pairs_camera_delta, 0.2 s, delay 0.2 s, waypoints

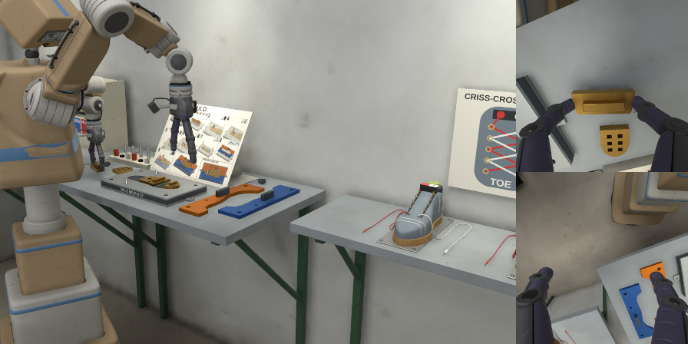R -198 -53 1403, 0 96 27, -47 -24 85, 126, tips 0 -74 146, 0 74 147. L -616 -25 2044, 0 96 28, -58 -23 78, 72, tips 0 47 146, 0 -42 146. Base. Camera 593, 0 -96 -28

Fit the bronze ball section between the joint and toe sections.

R: position x=+0 y=+0 z=-1 rotation rx=+0.1 ry=+0.0 rz=+0.0 | L: position x=+70 y=-8 z=-44 rotation rx=+0.0 ry=+16.2 rz=+4.9 grip=-15 thumb thumb_x=+0 thumb_y=-25 thumb_z=-4 index index_x=+0 index_y=+35 index_z=-9 | base forward=+0 left=+0 turn_left=+0.1
